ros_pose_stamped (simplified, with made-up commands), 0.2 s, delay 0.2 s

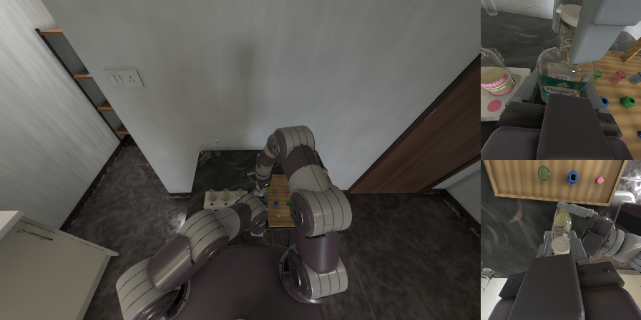R 451 -156 158, 0 0 -100, -98 -18 0, 34. L 455 -158 64, 90 -22 -37, -24 -97 0, 79. Base. Head -6 49. Camera 19 -9 892, 66 -6 -75, -10 -100 0
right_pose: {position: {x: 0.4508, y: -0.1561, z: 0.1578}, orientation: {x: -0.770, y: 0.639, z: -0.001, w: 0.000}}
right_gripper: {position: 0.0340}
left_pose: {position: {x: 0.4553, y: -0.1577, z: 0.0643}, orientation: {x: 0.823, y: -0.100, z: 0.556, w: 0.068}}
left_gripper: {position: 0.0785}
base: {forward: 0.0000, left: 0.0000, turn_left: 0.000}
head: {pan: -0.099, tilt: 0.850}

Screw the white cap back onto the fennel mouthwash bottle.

right_pose: {position: {x: 0.4510, y: -0.1562, z: 0.1545}, orientation: {x: -0.419, y: 0.908, z: 0.004, w: 0.003}}
right_gripper: {position: 0.0000}
left_pose: {position: {x: 0.4551, y: -0.1572, z: 0.0625}, orientation: {x: 0.824, y: -0.098, z: 0.553, w: 0.070}}
left_gripper: {position: 0.0693}
